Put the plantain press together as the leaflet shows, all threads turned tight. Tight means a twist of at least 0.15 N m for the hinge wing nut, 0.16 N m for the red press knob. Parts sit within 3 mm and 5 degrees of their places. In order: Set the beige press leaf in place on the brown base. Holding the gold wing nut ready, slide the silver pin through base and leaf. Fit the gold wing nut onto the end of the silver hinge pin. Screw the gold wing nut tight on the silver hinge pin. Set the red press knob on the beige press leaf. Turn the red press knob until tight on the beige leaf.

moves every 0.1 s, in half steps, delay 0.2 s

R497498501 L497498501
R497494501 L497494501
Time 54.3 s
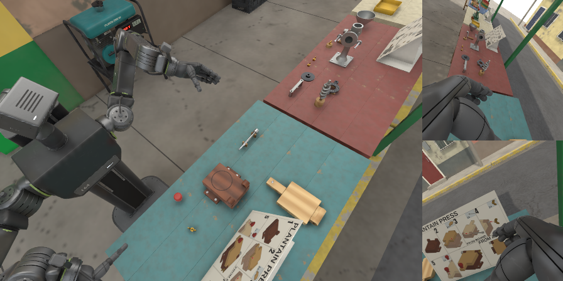C557 R434654256572546552543531415081t513490603i518589604m503590605r489590602l476588586e327653226 L485624384566538436442472424081t513510603i518411604m503411605r489410602l476412586e401625452

R497482501e500484500 L497482501e500482500
R497464501e500466500 L497464501e500464500
R497444501e500448500 L497444501e500448500
R497434501e502440501 L497434501e501440498
R497432501e502440501 L497432501e501440498
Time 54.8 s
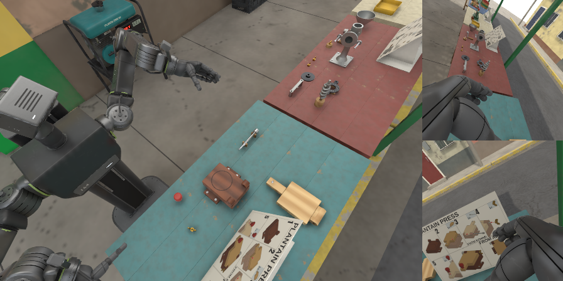C557 R434652256571546552543531415081t513490603i518589604m503590605r489590602l476588586e327652226 L485622384566538436442472423081t513510603i518411604m503411605r489410602l476412586e401623452

R497438501e502442501 L497438501e501442498
R498442499e500444500 L497442501e500444500
R498442499e500444500 L497442501e502444501
R497442501e500444500 L497442501e502442501
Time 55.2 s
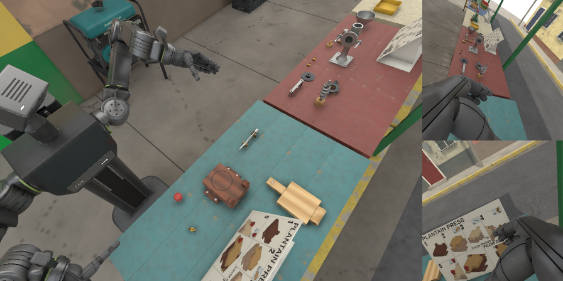C557 R433642257571546552543531415081t513490603i518589604m503590605r489590602l476588586e327642226 L485611384566538436442472423081t513510603i518411604m503411605r489410602l476412586e401613452

R497448501e498444499 L497448501e501444503
R497462501e498454499 L497462501e499454502
hold
hold
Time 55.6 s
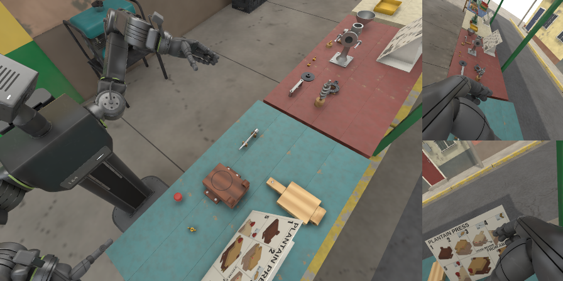C557 R434632256571546552543531415081t513490603i518589604m503590605r489590602l476588586e327631226 L485602384566538436442472423081t513510603i518411604m503411605r489410602l476412586e401602452

R497496501
hold
hold
B500502500
B501509500
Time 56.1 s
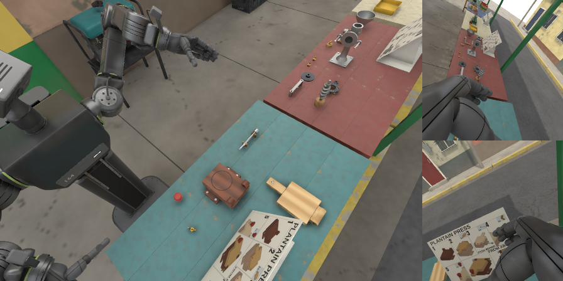C557 R434631256571546552543531415081t513490603i518589604m503590605r489590602l476588586e327630226 L486600384566538436442472423081t513510603i518411604m503411605r489410602l476412586e401601452

B501519500
B502530500
B502541500
L506502512 B503550500
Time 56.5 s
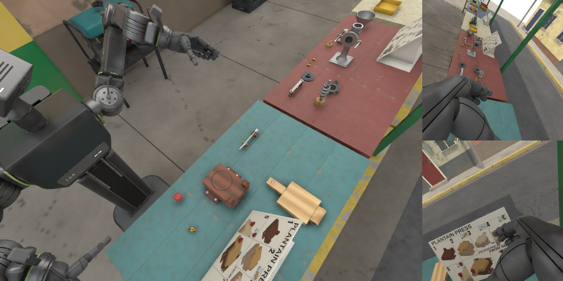C557 R435630258572546553543531415081t513490603i518589604m503590605r489590602l476588586e329630229 L487600386566538436442472423081t513510603i518411604m503411605r489410602l476412586e403601454

B503556500
B504560500
B504563499
B504564499
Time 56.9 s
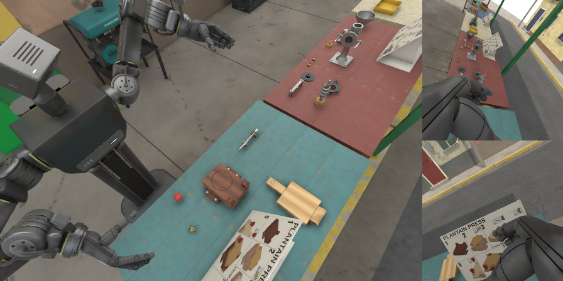C557 R449630273571546552543531415081t513490603i518589604m503590605r489590602l476588586e342630243 L501600401566538436442472423081t513510603i518411604m503411605r489410602l476412586e416601469

B503563500
B503559500
B503554500
B503547500
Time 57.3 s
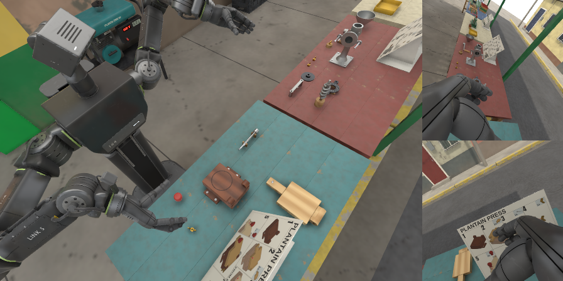C557 R466630292572546552542531415081t513490603i518589604m503590605r489590602l476588586e359630262 L518600420566538436442472424081t513510603i518411604m503411605r489410602l476412586e434601488

B502538500
B502527500
B501516500
hold
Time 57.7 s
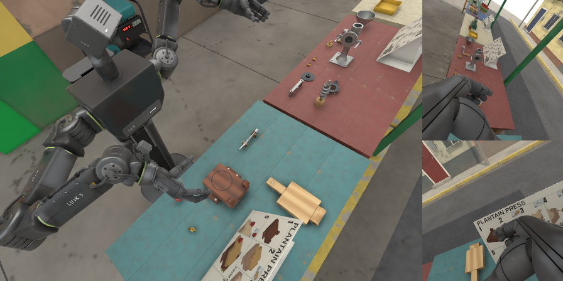C557 R481630308571547552542531415081t513490603i518589604m503590605r489590602l476588586e374630279 L533600436566538436442471424081t513510603i518411604m503411605r489410602l476412586e449601504

hold
hold
hold
hold
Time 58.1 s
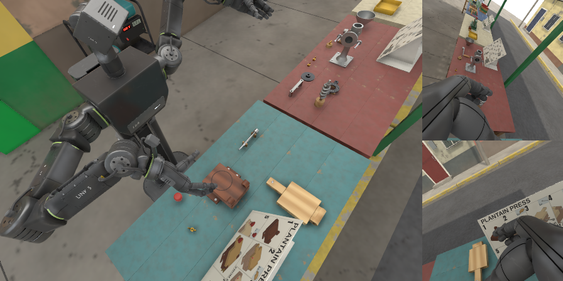C557 R482630310572546552542531415081t513490603i518589604m503590605r489590602l476588586e375630280 L534600438566538436442472424081t513510603i518411604m503411605r489410602l476412586e450601505

hold
hold
hold
hold
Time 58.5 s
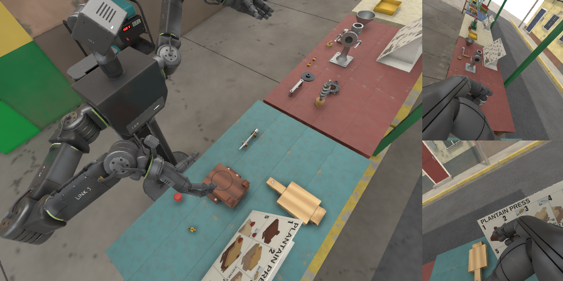C557 R482630310572546552542531415081t513490603i518589604m503590605r489590602l476588586e375630280 L534600438566538436442472424081t513510603i518411604m503411605r489410602l476412586e450601505

hold
Lr500504501
Li501500500m501500500r500524499l501513505
Li502500500r501551481l504539502
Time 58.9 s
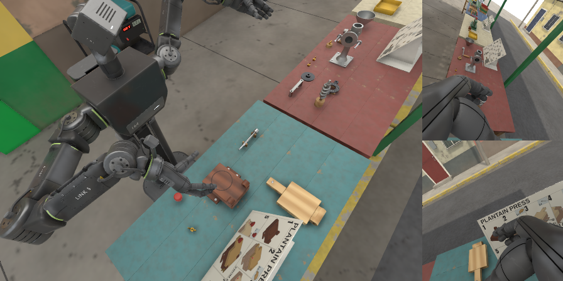C557 R482630310572546552542531415081t513490603i518589604m503590605r489590602l476588586e375630280 L534600438566538436442472424081t513510603i518411604m503411605r489410602l476412586e450601505

Lm502500500r502550460l506553481
Lr503529457l505540461
Lr502508474l503517465
Lr500501492
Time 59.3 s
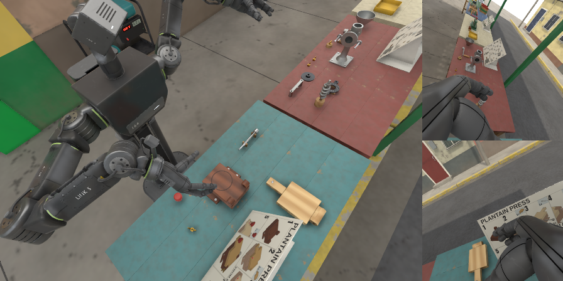C557 R482630310572546552542531415081t513490603i518589604m503590605r489590602l476588586e375630280 L534600438566538436442472424081t513510603i519411604m504411605r490459585l479451587e450601505

Lr500500498l500499494
Lr500499497l500499497
Rr500496501 Lr500499497
Ri501500500m501500500r500476499l501487505 Lr500500498
Ri502500500r501449481l504461502
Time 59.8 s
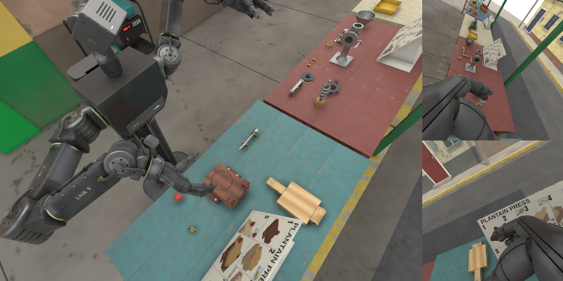C557 R482630310572546552542531415081t513490603i518589604m503590605r489590602l476588586e375630280 L534600438566538436442472424081t513511603i520411604m505411605r492466557l482467551e450601505

Rm502500500r502450459l506447481
Rr503471456l505460461
Rl503483465
hold
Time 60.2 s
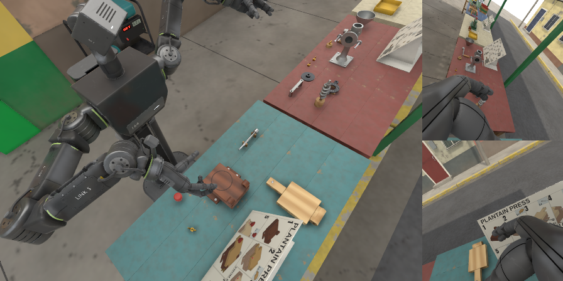C557 R482630310572546552542531415081t513490603i519589604m504590605r490540584l479549587e375630280 L534600438566538436442472424081t513511603i520411604m505411605r492466556l482467550e450601505

Rl500502495
R490512497492496498500t500504501i500493501m500496500r500500499l500501497 L498504495494504504500t500496501i500507501m500504500
R473542487470488497500t500510501i500487501m500490500 L504520478475516515500t500490501i500513501m500510500
R456574476449480495500t500511501i500486501m500488500 L508536460457528524500t500489501i500514501m500512500
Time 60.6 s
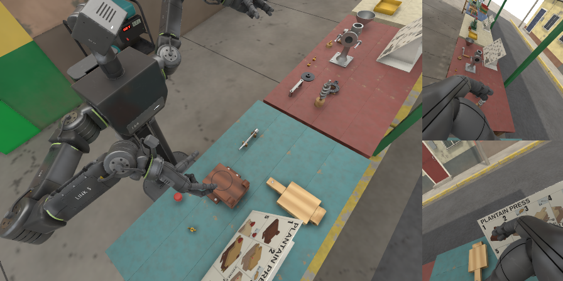C557 R482630310572546552542531415081t513489603i520589604m505590605r491534556l482533552e375630280 L534600438566538436442472424081t513511603i520411604m505411605r492466556l482467550e450601505

R444594469433474492500t500513500i500489500m500488500 L512548448443536530500t500489500i500504500m500512500
R439604466426470493500t500510500i500496500m500490500 L512552443438540532500t500495500i500503500m500505500
R437608465424470492500t500505500i500497500m500495500 L511554441437542534500i500501500m500501500
R436608467424470492500t500504500m500499500 L512554439436540536500t500486500i500509500m500506500r500500498l500500499
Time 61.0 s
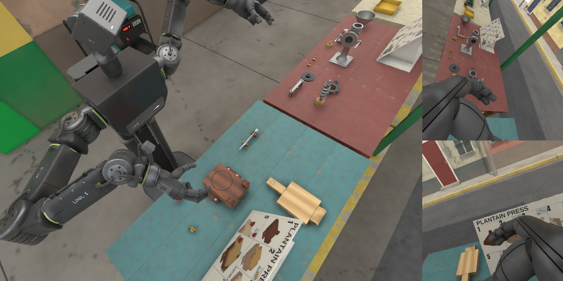C557 R477640307569555547550511414062t513501605i520574606m505577605r491534556l482533550e367634280 L535604432554532422438453437063t513499605i520425606m505423605r492466556l482467550e455608508

R436610467426470493500t500512499i500493499m500495499r500500498l501500499 L513556437436538536500t500498500i500499500m500501500r500500499l501500500
R436608467426470493500t500502500i500500499m500499500r500500499l501500500 L513558435434536535500t500488499i500504500m500507499r500500499l500500499
R436610467426470493500t500498500i500501500m500499500 L516560434433532537500t500505500i500497500m500498500r500500501l500500501
R436610467426470493500r500500501 L516562434432528536500
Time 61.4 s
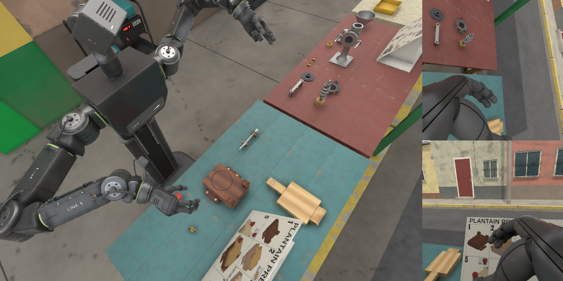C557 R468657300565569532563475426049t513510604i520570605m505572605r491534555l482533550e352640283 L537613422531510405440425473049t513490605i520429606m505428605r492466555l482467550e464620510

R436612467426470493500 L516566434431522538500
R435610469426470493500 L517566437433518539500m500499500
R439606470429472495500 L516564439437512538500
R441598474435474497500 L516560443440508538500
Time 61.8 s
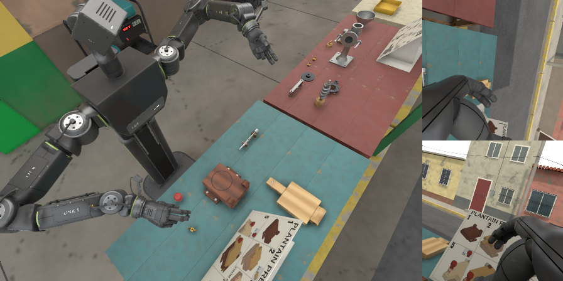C557 R458674294565575512571447453050t513508604i520571605m505571605r491534555l482533550e340643288 L539621411516478404455412513055t513494605i520427606m505426605r492466556l482467550e470629509

R457574484452480499500 L515558445442502537500
R473544491471486500500 L517558446443498539500
L517558451449496537500
L514552458459494534500
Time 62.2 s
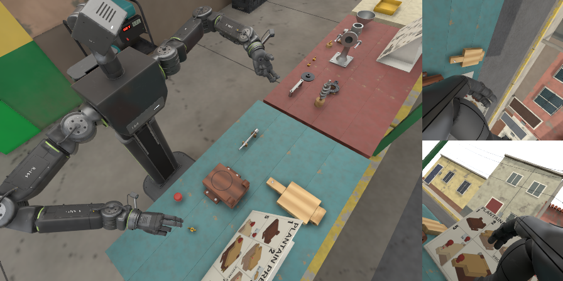C557 R449691289566575493574434487050t513508604i520571605m505571605r491534556l482533550e334645291 L542631401519447418477416549056t513495605i520426606m505426605r492466556l482467550e480640504

L510544465471494528500e530544475
R497498501 L506536470477496524500e527528475
L503532470481498522500e528506478
L504532469478498523500e539472474
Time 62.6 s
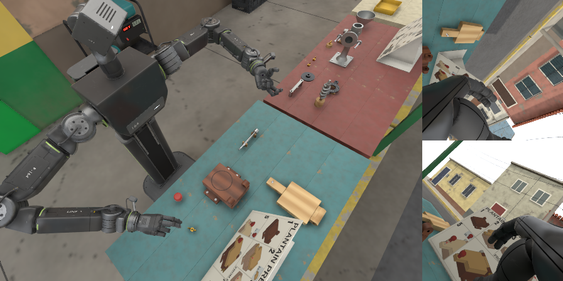C557 R448693288566575492574433491050t513508604i520571605m505571605r491534556l482533550e334645291 L545638395532434432490426567056t513495605i520426606m505426605r492466556l482467550e485648500

L508542460474494532500
L516556452469488541500
L521570443469482551500e588424418
L523582433468480562500e592444398
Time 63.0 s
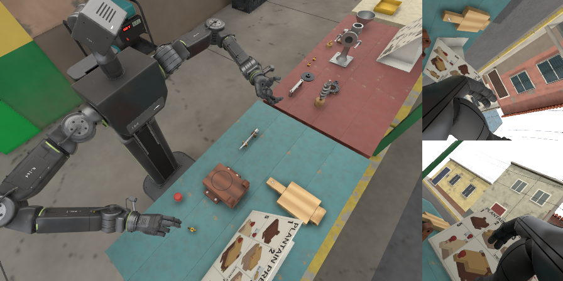C557 R448692289566574492574433491050t513508604i520571605m505571605r491534556l482533550e334645291 L546644389541431441500435576056t513495605i520426606m505426605r492466556l482467550e493642495

L520594425471480570500e585476392
L518598422476480577500e574502393
L514602420481482580500e561514396
L511602418487486582500
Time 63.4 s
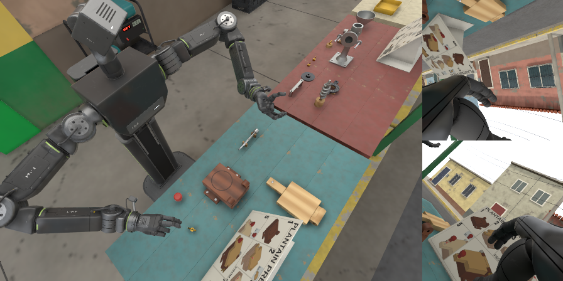C557 R448692288566575492574433491050t513508604i520571605m505571605r491534556l482533550e334645291 L550654381564437455509448585056t513495605i520426606m505426605r492466556l482467550e503635483

L507602417492490585500
L505600416497494585500
L501600414503500586500
L498600412506506585500e524490409
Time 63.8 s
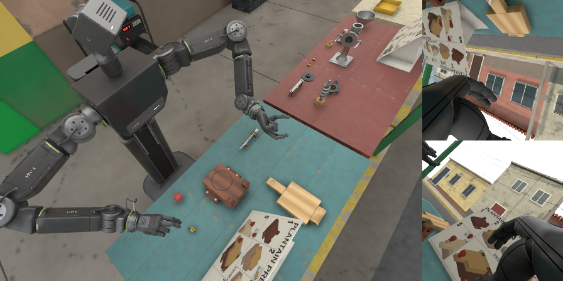C557 R448692288566575492574433491050t513508604i520571605m505571605r491534556l482533550e334645291 L554674366590472467522463590056t513495605i520426606m505426605r492466556l482467550e513637463

L495600413508512584500e519492409
L491598413511518583500e515492405
L489598417514522582500e511502403
L487596416515526580500e505528407
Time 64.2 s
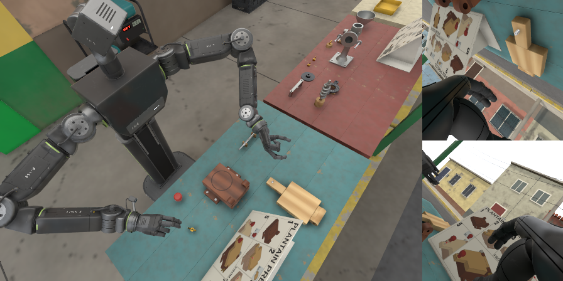C557 R448692288566574492574433491050t513508604i520571605m505571605r491534556l482533550e334645291 L554690354593510465537473589056t513495605i520426606m505426605r492466556l482467550e516636452

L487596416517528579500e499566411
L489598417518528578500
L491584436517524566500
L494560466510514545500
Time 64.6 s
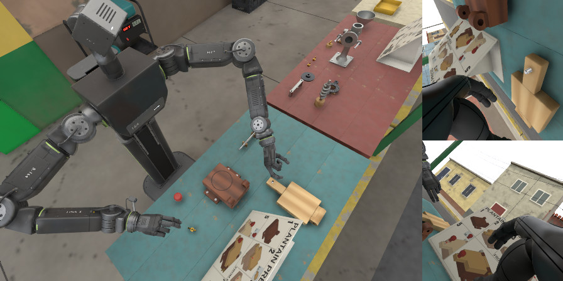C557 R448692288566575492574433491050t513508604i520571605m505571605r491534556l482533550e334645291 L552707340575550456557487581056t513495605i520426606m505426605r492466556l482467550e518639438

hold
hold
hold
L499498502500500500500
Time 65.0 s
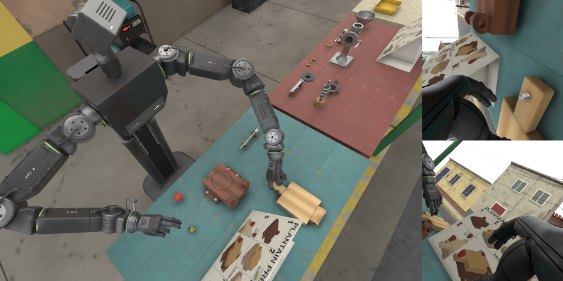C557 R448693288566575492574433491050t513508604i520571605m505571605r491534556l482533550e334644291 L550719331552572453567500574056t513495605i520426606m505426605r492466556l482467551e515654428

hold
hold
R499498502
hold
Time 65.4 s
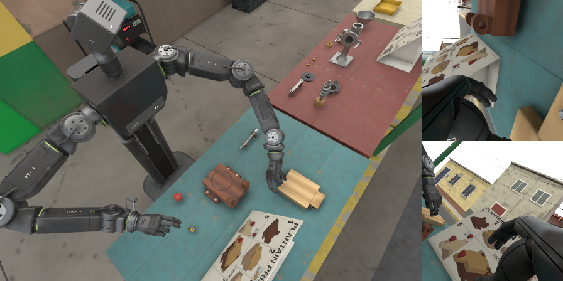C557 R448692288566574492574433491050t513508604i520571605m505571605r491534556l482533550e334644291 L550719331551572453567500574056t513495605i520426606m505426605r492466556l482467551e515654428

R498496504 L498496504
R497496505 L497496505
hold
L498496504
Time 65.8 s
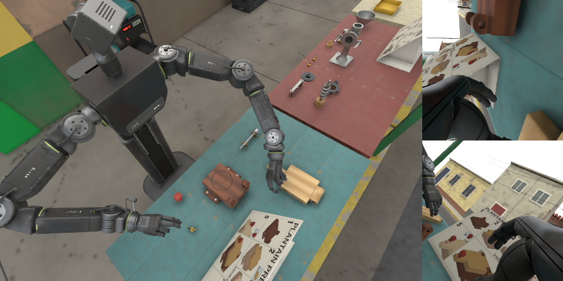C557 R448692288566574492574433491050t513508604i520571605m505571605r491534556l482533550e334644291 L550719331551572453567500574056t513495605i520426606m505426605r492466556l482467551e515654428

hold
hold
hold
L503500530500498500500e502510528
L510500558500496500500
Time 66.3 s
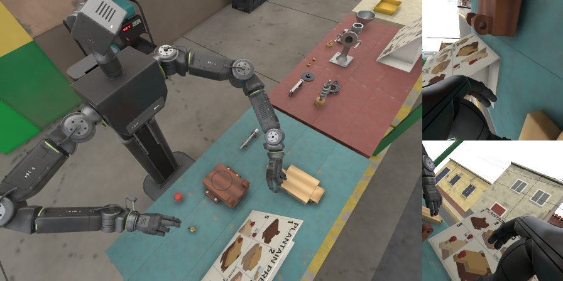C557 R448692289566574492574433491050t513508604i520571605m505571605r491534556l482533550e334644291 L550718332551572453567500574056t513495605i520426606m505426605r492466556l482467551e515653428

L515500583
L517500588498494499500
L519512580
L521526566500496500500
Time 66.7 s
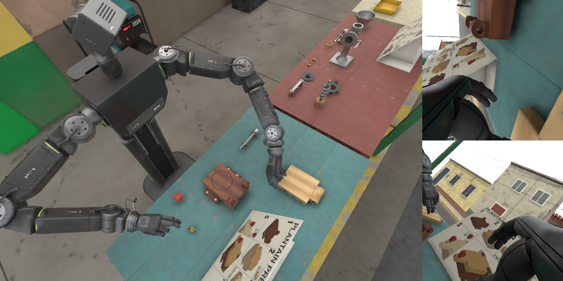C557 R448692289566574492574433491050t513508604i520571605m505571605r491534556l482533550e334644292 L552718340552572454566500575056t513495605i520426606m505426605r492466556l482467551e516654438

L518542540
L515552519
L509556504
L504550500
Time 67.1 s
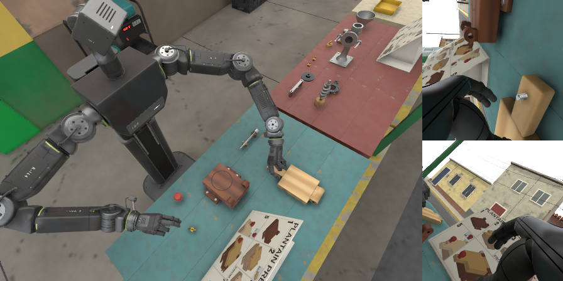C557 R448692289566574492574433491050t513508604i520571605m505571605r491534556l482533550e334644292 L555721349553572455564500577056t513495605i520426606m505426605r492466556l482467551e515657443

L500534500
hold
L499508502
hold
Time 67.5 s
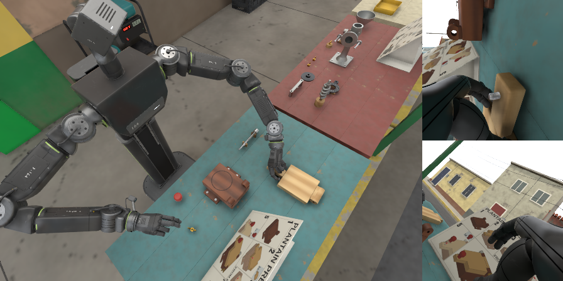C557 R448692289566574492574433491050t513508604i520571605m505571605r491534556l482533550e334644292 L556729349553572455564500577056t513495605i520426606m505426605r492466556l482467551e513664441

hold
hold
Lt500496500i500504500m500506500
Lt500490500i500510500m500511500
Lt500489500i500510500m500512500
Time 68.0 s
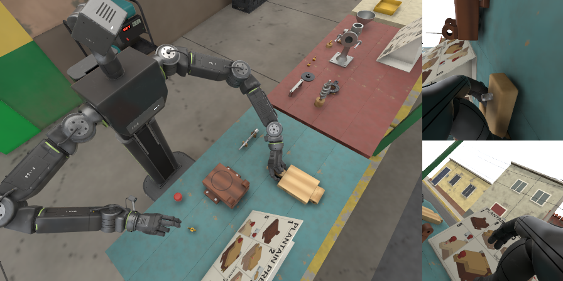C557 R448692289566574492574433491050t513508604i520571605m505571605r491534556l482533550e334644292 L556731349553572455564500577056t513495605i520426606m505426605r492466556l482467551e513664441

Lt500490500i500511500m500512500
Lt500490500i500511500m500510500
Lt500502500i500507500m500501500
Lt500495499i500503499m500503499l500500499
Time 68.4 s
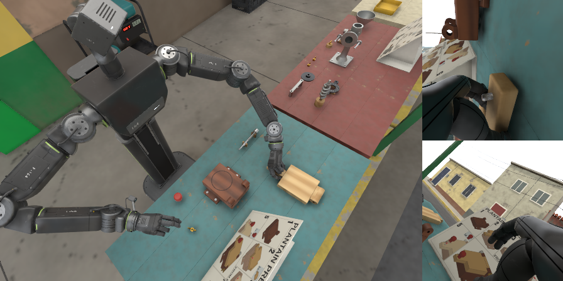C557 R448692289566574492574433491050t513508604i520571605m505571605r491534556l482533550e334644292 L556731349553572455564500577035t513485605i520437606m505438605r492466556l482467551e513664441

Lt501482495i499507497m499508496r500500498l501500498
Lt503470491i499512496m499513495
Lt503469490i498514496m499514495r500500497l501500498
L497486501495500493500t503469490i498516496m499515495l501500498
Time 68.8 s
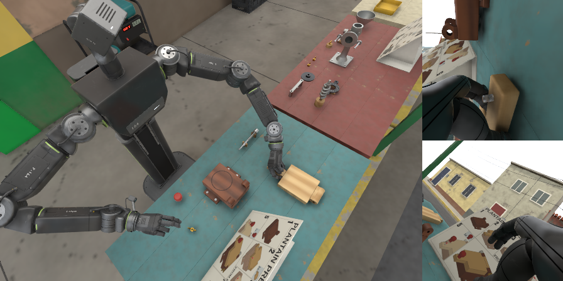C557 R448692289566574492574433491050t513508604i520571605m505571605r491534556l482533550e334644292 L556731349553572455564500577032t513485605i520441606m505441605r492466555l482467550e513664441

L495468502485500481500r500500498
L494450504475500470500r500500498l500500498
L495442506469500463500m500515494r500500498l500500498e477540562
L495436506467498462500e470552559
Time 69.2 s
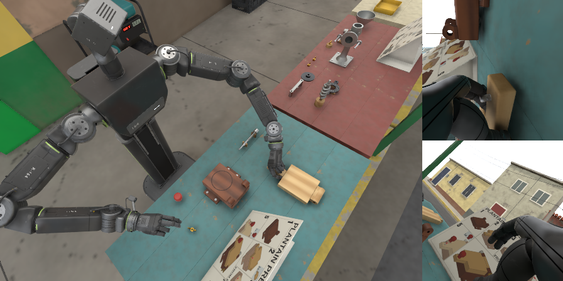C557 R448692289566574492574433491050t513508604i520571605m505571605r491534556l482533550e334644292 L556729349555569454564500577030t513484605i519441605m505441605r492467552l483467547e513665442

L497434507469498463500t502469489r500500498l500500498e464556551
L499428506472498466500e468546542
L497424505476500471500t498477494i499512497m500511496r500499498l500499498e474532536
L497434505484500479500t498475492i499513496m500512495e484518523
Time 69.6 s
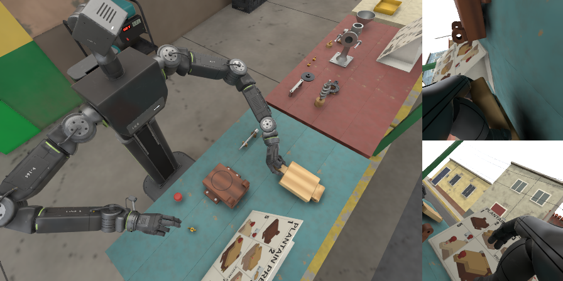C557 R448692289566575492574433491050t513508604i520571605m505571605r491534556l482533550e333644292 L556720349567549444564500577030t515484605i520441606m505441606r492467550l482467545e509671452

L496456503t499472491i498514496m499513495e491508514
L497476501495500493500t499469489i498516495m499515493r500499499l500499499e496506503
Lm499515494e498506499
hold
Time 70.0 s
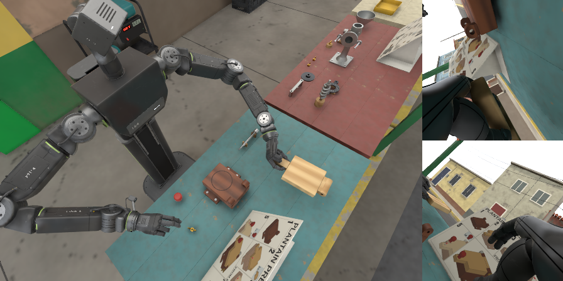C557 R448692289566574492574433491050t513508604i520571605m505571605r491534556l482533550e334644292 L556709350572535440564500577030t515484605i520441605m506441606r492466548l482466543e506674457

Lt499470490r499499499
L490496502
L454486502498502499500
L410476503499504497500
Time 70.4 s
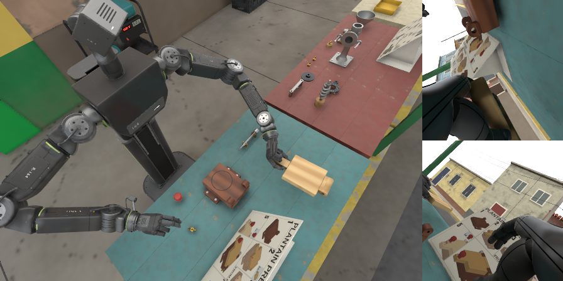C557 R448692289566575492574433491050t513508604i520571605m505571605r491534556l482533550e334645292 L556709349572534440564500577030t515484605i521441605m506441606r492465547l482465543e506674457

L374468504e528412534
L355466506498506499500e531400524
L351474510e525412512
L352480513502504501500e516438503
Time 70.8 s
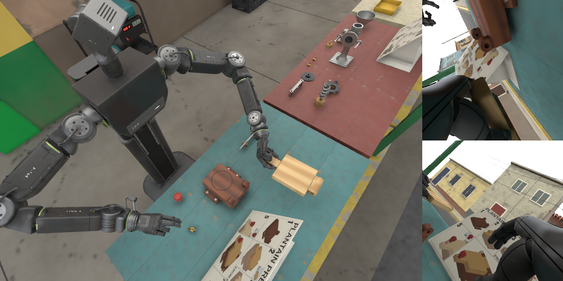C557 R448692289566574492574433491050t513508604i520571605m505571605r491534556l482533550e333645292 L543705349572533439565499576030t515484605i521441605m506441606r491464547l482465543e508667461

L351486510502506501500t498470490r500499500e515452492
L351490510e512472484
L350498507501506498500
L350504507501506498500
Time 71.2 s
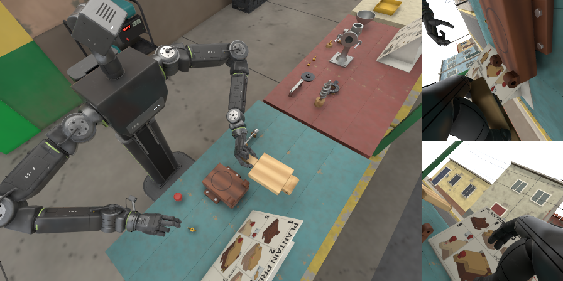C557 R448692289566574492574433491050t513508604i520571605m505571605r491534556l482533550e334645291 L520703351570534437567500575030t514484605i521441605m506441606r491464547l482465543e512655462

L350510507501506498500
L350516507500506500500
L352520508500506500500
L359522507
